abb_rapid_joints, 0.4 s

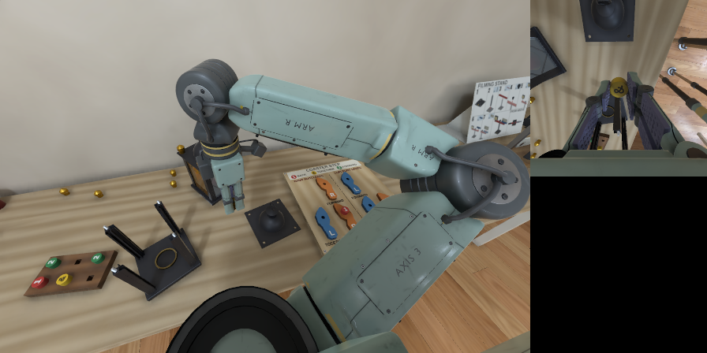R joints 77 108 -56 132 -53 100 144, 509 -16 230, 0 1 -100, -98 -18 0, 24. Torso joints 599. Base. Camera 235 -21 571, 68 -19 -71, -27 -96 0
MoveAbsJ [76.8,108.2,-56.1,131.8,-53.2,100.4,143.8], vmax, fine, tool0;
g_MoveTo 23.7;
Set_torso [598.6];
Set_base [0.0,0.0,0.0];

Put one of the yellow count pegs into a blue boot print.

MoveAbsJ [95.6,104.2,-63.9,131.0,-61.8,99.0,137.0], vmax, fine, tool0;
g_MoveTo 14.9;
